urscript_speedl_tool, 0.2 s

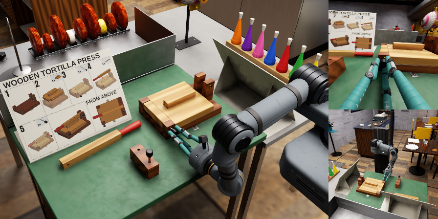R 60 942 961, -59 6 81, 54 -71 45, 23. Base. Camera 993, 1 65 76, 100 -2 0

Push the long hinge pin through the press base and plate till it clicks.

speedl(in_tool([0.001, 0.003, 0.018, 0.00, 0.00, 0.00]), a=5)
rq_move(254)
set_base([0.000, 0.000, 0.00])
